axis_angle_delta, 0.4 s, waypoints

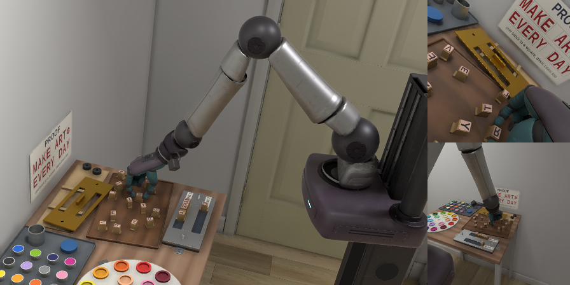R 580 -107 30, 0 0 -100, 100 -3 0, 12, tips 15 28 124, 15 66 126, 6 44 74, -10 40 66, -22 39 59. Base. Camera 533 1216 1005, -9 -86 -51, -99 2 14

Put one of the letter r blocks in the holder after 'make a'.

position: 0.0 -0.1 -0.4; rotation: 0.23 0.75 0.62 0.1; gripper: 0.0; thumb: 0.0 0.7 0.1; index: 0.1 -0.8 0.0; middle: -0.1 -0.1 0.0; ring: 0.0 0.0 0.0; little: 0.0 0.0 0.0
base: 0.0 0.0 0.0
